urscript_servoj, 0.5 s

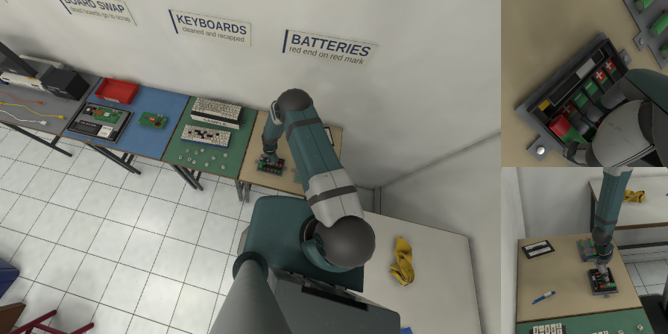R joints -28 82 85 24 113, 431 229 35, -21 52 -83, -2 -85 -53, 4, tips 16 33 124, 16 59 125, 7 45 63. Torso joints 933. Camera -5 188 1040, 36 9 -93, 25 -97 0
servoj([-0.4947, 1.4289, 1.4906, 0.4264, 1.9676])
rq_move(244)
set_thumb([0.016, 0.033, 0.124])
set_index([0.016, 0.059, 0.125])
set_middle([0.007, 0.045, 0.063])
set_torso([0.933])

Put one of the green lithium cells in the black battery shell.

servoj([-0.4969, 1.4423, 1.4787, 0.4288, 1.9722])
rq_move(255)
set_thumb([0.017, 0.046, 0.120])
set_index([0.018, 0.047, 0.121])
